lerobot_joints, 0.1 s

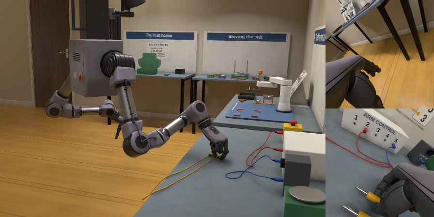R joints -6 28 119 -6 -97 74, 402 -464 795, 7 3 -100, 39 -92 0, 14, tips 15 32 125, 22 60 126, 5 61 125, -11 40 66, -27 38 60. L joints -36 22 128 8 -54 16, 298 333 688, 0 0 -100, -100 1 0, 96, tips 15 12 123, 26 -105 124, 5 -106 125, -16 -106 122, -40 -102 103. Torso joints 356. Base. Camera -540 -1609 1301, 49 85 -20, 87 -49 2
{"right_j1.pos": -6.2, "right_j2.pos": 28.3, "right_j3.pos": 119.3, "right_j4.pos": -6.2, "right_j5.pos": -96.8, "right_j6.pos": 73.9, "right_grip.pos": 14, "right_thumb_x.pos": 15.1, "right_thumb_y.pos": 32.1, "right_thumb_z.pos": 124.8, "right_index_x.pos": 21.6, "right_index_y.pos": 60.5, "right_index_z.pos": 126.0, "right_middle_x.pos": 5.0, "right_middle_y.pos": 61.2, "right_middle_z.pos": 124.9, "right_ring_x.pos": -11.3, "right_ring_y.pos": 39.7, "right_ring_z.pos": 66.0, "right_little_x.pos": -27.0, "right_little_y.pos": 37.6, "right_little_z.pos": 59.6, "left_j1.pos": -36.0, "left_j2.pos": 22.1, "left_j3.pos": 127.9, "left_j4.pos": 8.2, "left_j5.pos": -53.8, "left_j6.pos": 16.0, "left_grip.pos": 100, "left_thumb_x.pos": 15.0, "left_thumb_y.pos": 12.0, "left_thumb_z.pos": 123.1, "left_index_x.pos": 25.9, "left_index_y.pos": -105.5, "left_index_z.pos": 124.4, "left_middle_x.pos": 5.0, "left_middle_y.pos": -106.2, "left_middle_z.pos": 125.3, "left_ring_x.pos": -16.1, "left_ring_y.pos": -106.3, "left_ring_z.pos": 121.7, "left_little_x.pos": -39.7, "left_little_y.pos": -102.0, "left_little_z.pos": 103.2, "t1.pos": 356.5, "forward.pos": 0.0, "left.pos": 0.0, "turn_left.pos": 0.0}

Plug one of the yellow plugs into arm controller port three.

{"right_j1.pos": -6.3, "right_j2.pos": 27.9, "right_j3.pos": 119.2, "right_j4.pos": -6.6, "right_j5.pos": -96.7, "right_j6.pos": 73.8, "right_grip.pos": 6, "right_thumb_x.pos": 15.1, "right_thumb_y.pos": 35.0, "right_thumb_z.pos": 123.8, "right_index_x.pos": 20.8, "right_index_y.pos": 55.3, "right_index_z.pos": 125.4, "right_middle_x.pos": 5.0, "right_middle_y.pos": 57.4, "right_middle_z.pos": 125.0, "right_ring_x.pos": -11.3, "right_ring_y.pos": 39.7, "right_ring_z.pos": 65.5, "right_little_x.pos": -27.0, "right_little_y.pos": 37.6, "right_little_z.pos": 59.7, "left_j1.pos": -36.1, "left_j2.pos": 22.4, "left_j3.pos": 127.9, "left_j4.pos": 8.3, "left_j5.pos": -53.7, "left_j6.pos": 16.2, "left_grip.pos": 100, "left_thumb_x.pos": 15.0, "left_thumb_y.pos": 12.0, "left_thumb_z.pos": 123.1, "left_index_x.pos": 25.9, "left_index_y.pos": -105.4, "left_index_z.pos": 124.4, "left_middle_x.pos": 5.0, "left_middle_y.pos": -106.2, "left_middle_z.pos": 125.3, "left_ring_x.pos": -16.1, "left_ring_y.pos": -106.3, "left_ring_z.pos": 121.7, "left_little_x.pos": -39.7, "left_little_y.pos": -102.0, "left_little_z.pos": 103.2, "t1.pos": 356.2, "forward.pos": 0.0, "left.pos": 0.0, "turn_left.pos": 0.0}
